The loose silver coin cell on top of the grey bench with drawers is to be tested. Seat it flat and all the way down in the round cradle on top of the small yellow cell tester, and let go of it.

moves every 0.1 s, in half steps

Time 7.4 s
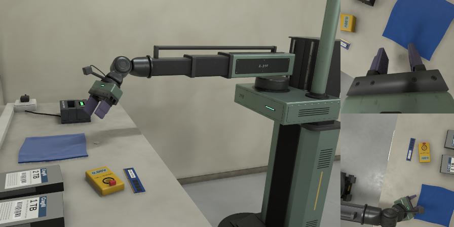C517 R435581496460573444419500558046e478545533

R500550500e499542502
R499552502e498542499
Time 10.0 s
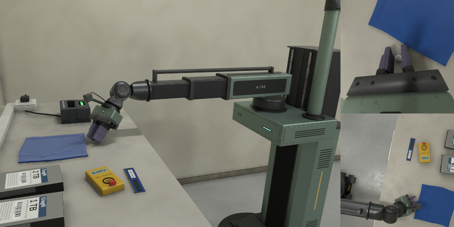C517 R436602496461572443417500556019e477567533

R508460491473492516500
R511458479472488518500
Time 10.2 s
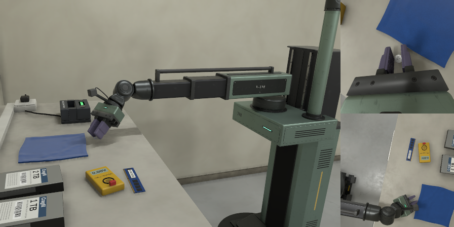C517 R437598494458563434416500554019e480567535

R520466449478480512500
R531480418487476506500
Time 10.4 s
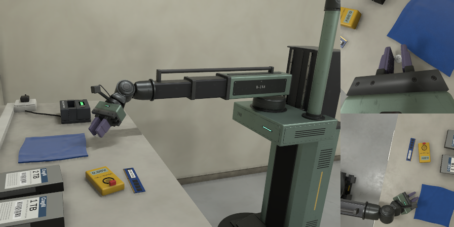C517 R439595488462557427411500547019e481567535

R536490402493474503500
R537496400496474502500
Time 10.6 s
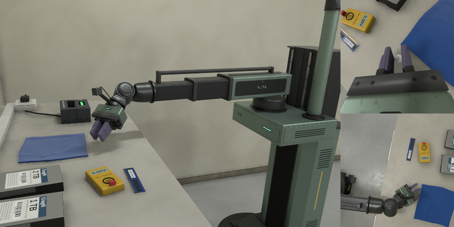C517 R443594477468555423407500538019e481567527

R538498399499472502500
R536500398500472500500
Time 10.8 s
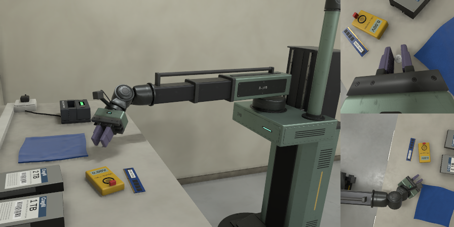C517 R446594468474555420405499530019e481568519

R536498398501474498500
R538498399501472498500
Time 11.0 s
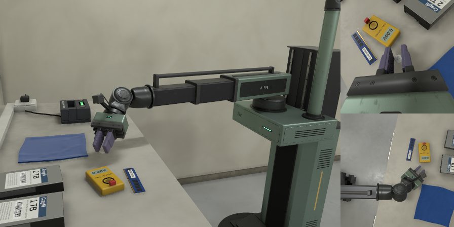C517 R450594457482555419402500521019e480567509

R537498400498472499500
R537500400498474499500
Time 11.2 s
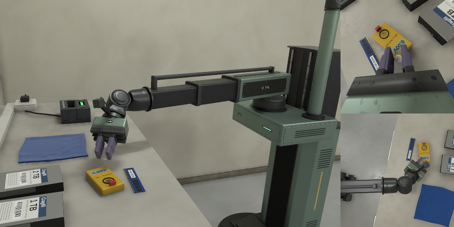C517 R455594443494555417400500508019e479567500

R537502400500474500500
R536502407500474500500
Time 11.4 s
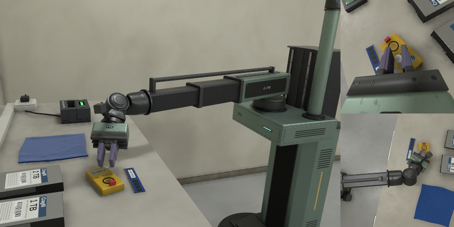C517 R458594434500556417400500500019e478567490

R523504434502482501500
R513506465504490500500
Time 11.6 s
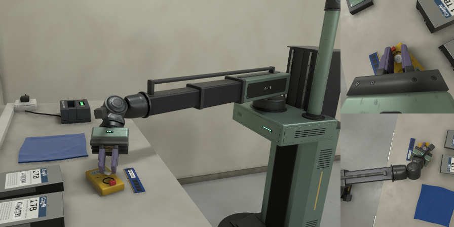C517 R461595426506556418400500493019e478567482

R507510485506496499500
R500512496507498500500
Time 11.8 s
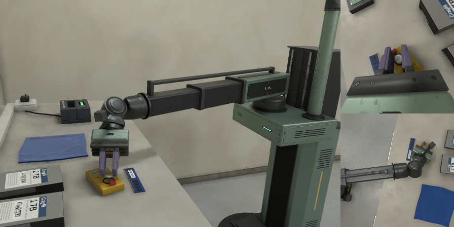C517 R462596424507559419400500491019e478567480

hold
hold
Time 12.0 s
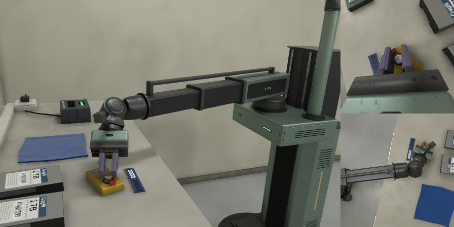C517 R462597424508560420400500491019e477568479

R500500500
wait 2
R500502500503500499500
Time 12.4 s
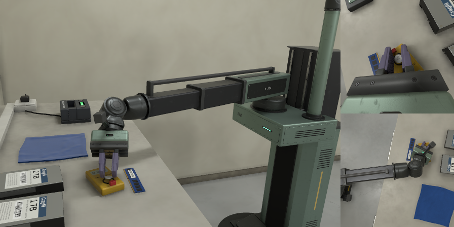C517 R462597424508560420400500491019e477568479

R500506500506500502500
R500508500506500502500
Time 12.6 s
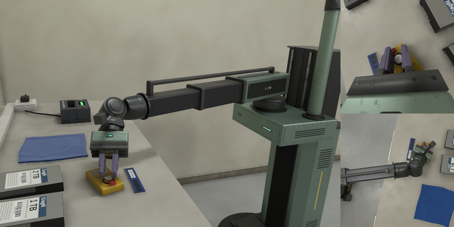C517 R462597424507562422400500491019e477567478

R500506500504500500500
R500506500
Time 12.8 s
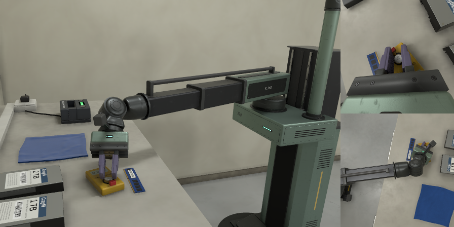C517 R462598424507563423400500491019e477567478

R500504500500500500505
hold
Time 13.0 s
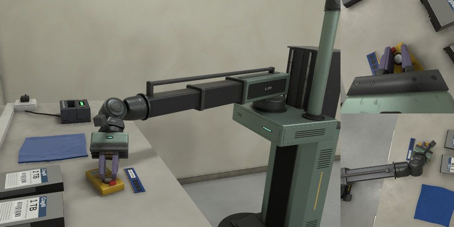C517 R462598424507563423400500491019e477568478

hold
hold
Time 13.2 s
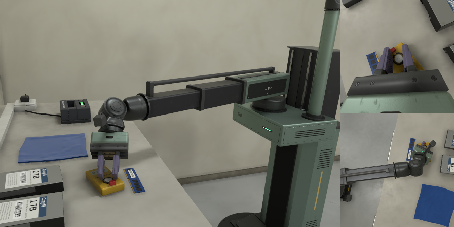C517 R462598424507563423400500491024e477568478

R502498501500500500516
R502490501494500498500
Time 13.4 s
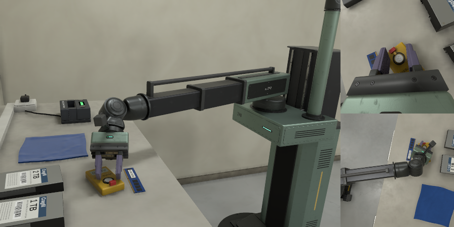C517 R462598424507563423400500491038e478568478

R499482502489500498500
R499488502491500499500
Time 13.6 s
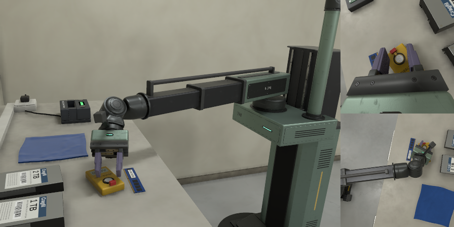C517 R462596425508559420400500491040e477567479

R499496502
hold
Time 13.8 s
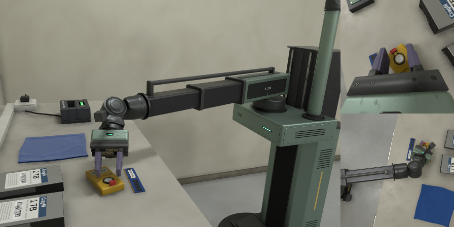C517 R462596425508558419400500491040e477568480

hold
R501498498
R501490498e501488498
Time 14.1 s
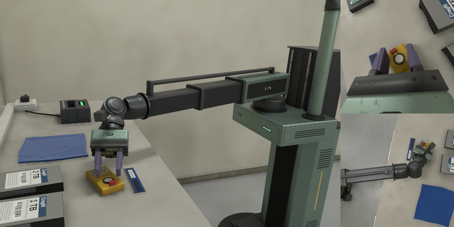C517 R462596425508558419400500491040e477568480

R500476500e500474500
R499460502e501464503
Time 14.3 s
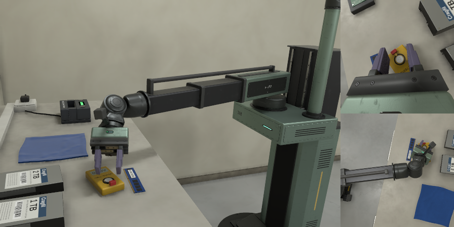C517 R462593424508558419400500491040e477565480

R500448500e501458503
R500446500e501456503
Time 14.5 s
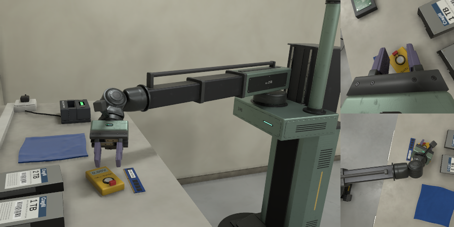C517 R462588425508558419400500491040e477560480

R500448500e501458503
R500450500e502458501
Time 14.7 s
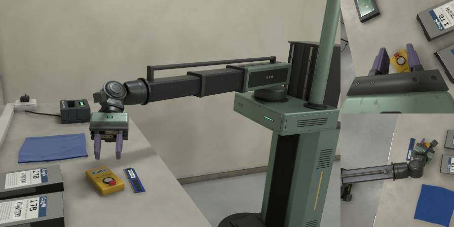C517 R462583425508557418400500491040e477555480

R500454500e501458498
R500466500e502460497
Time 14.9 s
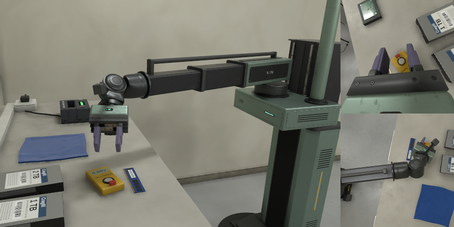C517 R462578425508557418400500491040e477550480

Re502480497
hold
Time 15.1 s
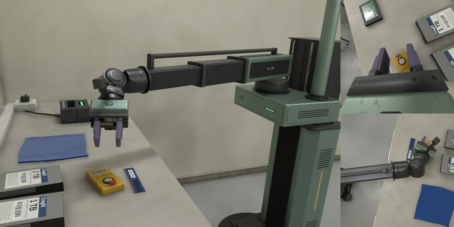C517 R462576425508558419400500491040e477547480

hold
R500500500
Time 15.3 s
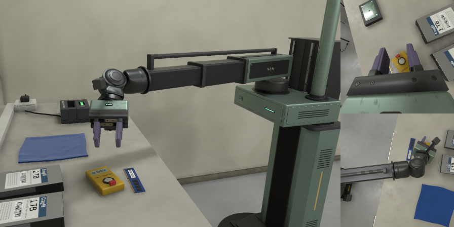C517 R462576425508558419400500491040e477548480

hold
hold
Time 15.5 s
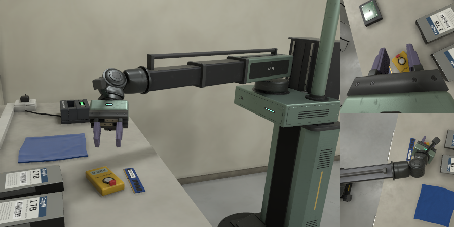C517 R462576425508558419400500491040e477548480

hold
hold
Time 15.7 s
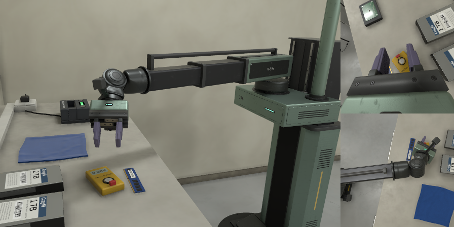C517 R462576425508558419400500491040e477548480

hold
hold
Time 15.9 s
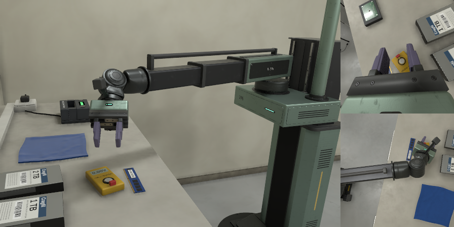C517 R462576425508558419400500491040e477548480

done
